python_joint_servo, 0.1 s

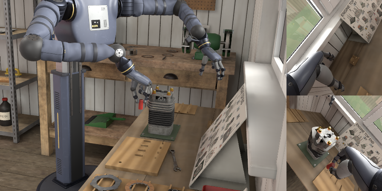R joints 57 48 -77 112 52 -52 22, 492 -108 161, 1 0 -100, 70 71 0, 5, tips 15 32 124, 16 60 125, 7 45 63, -10 42 56, -22 42 51. L joints 92 68 -111 107 55 -45 54, 555 331 208, -1 0 -100, -100 4 1, 94, tips 15 8 124, 24 -101 125, 6 -101 125, -10 -41 66, -21 -39 60. Torso joints 759. Base. Camera 1395 -1183 608, -61 74 -29, 76 65 4
right.servo_j([1.001, 0.843, -1.352, 1.962, 0.913, -0.900, 0.378])
right.gripper.move(0.005)
right.move_thumb(0.015, 0.032, 0.124)
right.move_index(0.016, 0.060, 0.125)
right.move_middle(0.007, 0.045, 0.063)
right.move_ring(-0.010, 0.042, 0.056)
right.move_little(-0.022, 0.042, 0.051)
left.servo_j([1.607, 1.178, -1.935, 1.859, 0.956, -0.789, 0.943])
left.gripper.move(0.094)
left.move_thumb(0.015, 0.008, 0.124)
left.move_index(0.024, -0.101, 0.125)
left.move_middle(0.006, -0.101, 0.125)
left.move_ring(-0.010, -0.041, 0.066)
left.move_little(-0.021, -0.039, 0.060)
torso.move(0.759)
base.move(0.000, 0.000, 0.000)

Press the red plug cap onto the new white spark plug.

right.servo_j([1.064, 0.783, -1.317, 2.039, 0.924, -1.039, 0.469])
right.gripper.move(0.000)
right.move_thumb(0.016, 0.043, 0.121)
right.move_index(0.017, 0.050, 0.122)
right.move_ring(-0.010, 0.043, 0.055)
right.move_little(-0.021, 0.041, 0.051)
left.servo_j([1.606, 1.178, -1.935, 1.858, 0.956, -0.788, 0.943])
left.move_thumb(0.015, 0.007, 0.124)
left.move_little(-0.021, -0.039, 0.059)
